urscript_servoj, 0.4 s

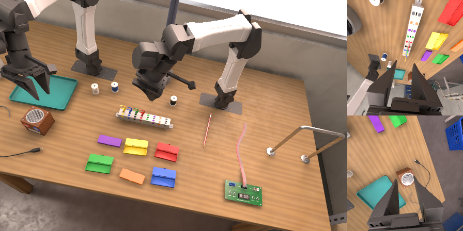R joints -20 -9 102 70 76 83, 359 -321 192, 35 12 -93, 92 -22 32, 40. L joints 56 5 86 69 78 -30, 238 16 177, 1 -38 -93, 100 4 0, 40. Camera 729 105 843, -54 0 -84, -21 97 14
servoj([-0.3486, -0.1630, 1.7888, 1.2152, 1.3318, 1.4568]) # right
rq_move(120) # right
servoj([0.9737, 0.0896, 1.5084, 1.2087, 1.3680, -0.5274]) # left
rq_move(120) # left

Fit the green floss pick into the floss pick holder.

halt
